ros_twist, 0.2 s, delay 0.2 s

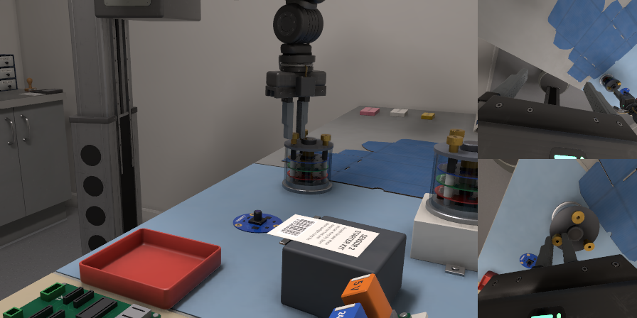R 460 -354 939, 0 0 -100, 83 56 0, 18. L 626 90 1248, 0 0 -100, 0 -100 0, 110. Base. Camera 515 -1281 1130, -17 95 -26, 98 18 1

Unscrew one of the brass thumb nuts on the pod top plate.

right_twist: {linear: {x: 0.002, y: -0.004, z: 0.005}, angular: {x: -0.01, y: 0.00, z: -0.40}}
right_gripper: {position: 0.028}
left_twist: {linear: {x: 0.000, y: 0.000, z: 0.000}, angular: {x: 0.00, y: 0.00, z: 0.00}}
left_gripper: {position: 0.110}
cmd_vel: {linear: {x: 0.000, y: 0.000}, angular: {z: 0.00}}
